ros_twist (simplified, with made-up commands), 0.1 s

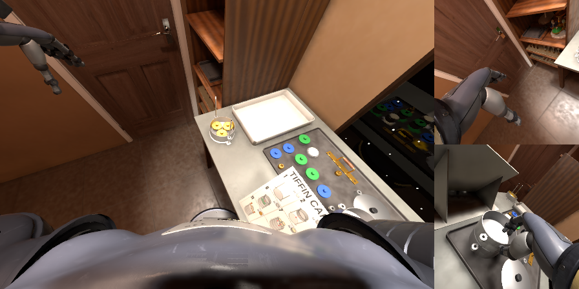R 82 -547 938, 18 26 -95, 63 71 32, 32, tips 15 23 125, 23 70 125, 6 71 125, -10 40 66, -21 39 60. L 480 401 1242, 0 0 -100, -100 0 0, 96, tips 15 12 123, 21 -106 124, 4 -106 125, -13 -107 122, -28 -104 102. Base. Camera 117 0 1484, 51 0 -86, 0 -100 0

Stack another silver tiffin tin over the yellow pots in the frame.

right_twist: {linear: {x: -0.002, y: -0.003, z: -0.010}, angular: {x: 0.00, y: 0.00, z: 0.00}}
right_gripper: {position: 0.032}
right_thumb: {thumb_x: 0.000, thumb_y: 0.000, thumb_z: 0.000}
right_index: {index_x: 0.000, index_y: 0.000, index_z: 0.000}
right_middle: {middle_x: 0.000, middle_y: 0.000, middle_z: 0.000}
right_ring: {ring_x: 0.000, ring_y: 0.000, ring_z: 0.000}
right_little: {little_x: 0.000, little_y: 0.000, little_z: 0.000}
left_twist: {linear: {x: 0.000, y: 0.000, z: 0.000}, angular: {x: 0.00, y: 0.00, z: 0.00}}
left_gripper: {position: 0.096}
left_thumb: {thumb_x: 0.000, thumb_y: 0.000, thumb_z: 0.000}
left_index: {index_x: 0.000, index_y: 0.000, index_z: 0.000}
left_middle: {middle_x: 0.000, middle_y: 0.000, middle_z: 0.000}
left_ring: {ring_x: 0.000, ring_y: 0.000, ring_z: 0.000}
left_little: {little_x: 0.000, little_y: 0.000, little_z: 0.000}
cmd_vel: {linear: {x: 0.000, y: 0.000}, angular: {z: 0.00}}
